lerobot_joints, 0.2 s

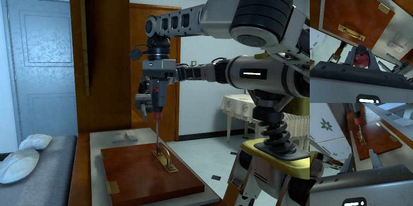R joints 80 77 -93 114 -31 45 -81, 395 -166 114, 12 90 -41, 99 -13 0, 45. L joints 111 8 -93 83 -69 93 -92, 421 -27 193, 0 0 -100, 23 -97 0, 33. Torso joints 439. Base. Camera 619 563 298, -30 -94 -17, -95 30 0
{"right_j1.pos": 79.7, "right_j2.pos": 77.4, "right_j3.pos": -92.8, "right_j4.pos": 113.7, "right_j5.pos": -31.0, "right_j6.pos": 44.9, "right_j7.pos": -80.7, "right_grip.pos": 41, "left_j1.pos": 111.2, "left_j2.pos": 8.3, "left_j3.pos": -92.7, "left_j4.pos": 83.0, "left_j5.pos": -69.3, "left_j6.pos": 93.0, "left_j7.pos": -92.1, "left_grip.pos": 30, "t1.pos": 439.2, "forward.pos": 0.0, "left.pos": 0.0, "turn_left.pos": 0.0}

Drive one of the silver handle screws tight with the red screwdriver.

{"right_j1.pos": 79.7, "right_j2.pos": 77.3, "right_j3.pos": -92.8, "right_j4.pos": 113.7, "right_j5.pos": -31.0, "right_j6.pos": 44.9, "right_j7.pos": -80.7, "right_grip.pos": 41, "left_j1.pos": 110.9, "left_j2.pos": 8.4, "left_j3.pos": -92.7, "left_j4.pos": 83.1, "left_j5.pos": -69.7, "left_j6.pos": 92.9, "left_j7.pos": -93.6, "left_grip.pos": 0, "t1.pos": 439.1, "forward.pos": -0.1, "left.pos": 0.0, "turn_left.pos": 0.0}
